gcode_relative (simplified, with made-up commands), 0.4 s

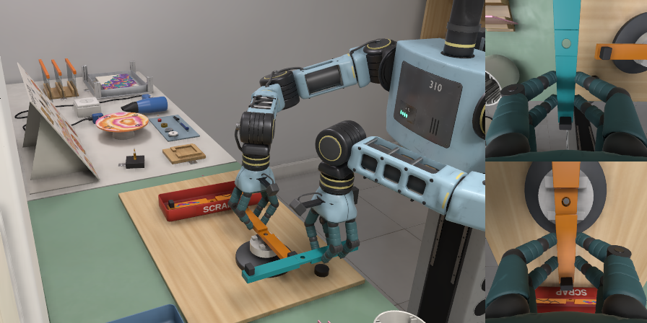R 493 -53 85, 1 1 -100, 99 11 1, 17, tips 19 -16 129, 19 17 131, -19 17 130, -19 -16 130. L 429 172 138, 0 0 -100, 10 -99 0, 17, tips 18 16 130, 19 -17 130, -19 -17 130, -19 16 130. Base. Camera 868 852 697, -32 -84 -43, -94 35 2

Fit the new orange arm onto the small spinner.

T1 G91 G1 X-0.2 Y0.0 Z-7.8 A0.0 B0.0 C0.0 S1.8
T2 G91 G1 X0.0 Y0.0 Z0.0 A0.0 B0.0 C0.0 S1.9
